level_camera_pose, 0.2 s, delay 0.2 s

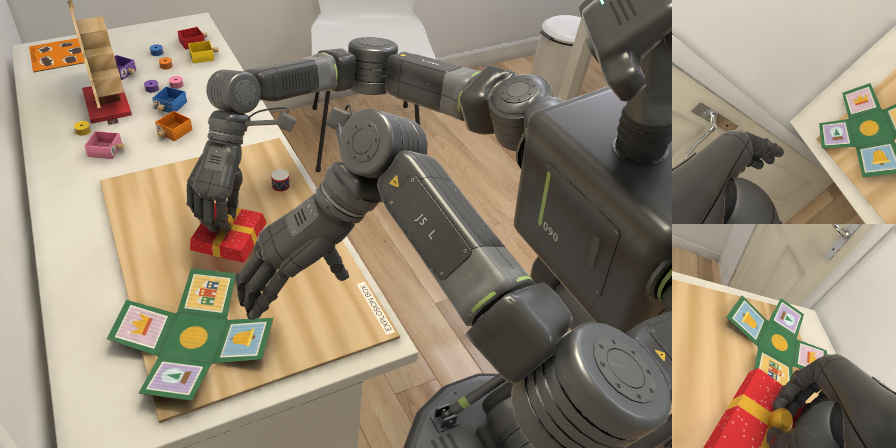R -183 764 815, 0 100 0, -31 0 -95, 16, tips 15 31 124, 21 63 125, 4 63 126, -12 57 122, -28 59 109. L -43 591 515, 4 100 0, 96 -4 29, 96, tips 15 12 123, 21 -106 124, 4 -106 125, -13 -107 122, -28 -104 102. Base. Camera 1664, 1 69 72, 100 -1 0
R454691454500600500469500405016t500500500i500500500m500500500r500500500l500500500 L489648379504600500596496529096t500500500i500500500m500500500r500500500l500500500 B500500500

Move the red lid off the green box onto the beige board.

R448696461500600499481499402002t500509498i500494499m500495498r500501500l500501500 L487671390515599500599485506096
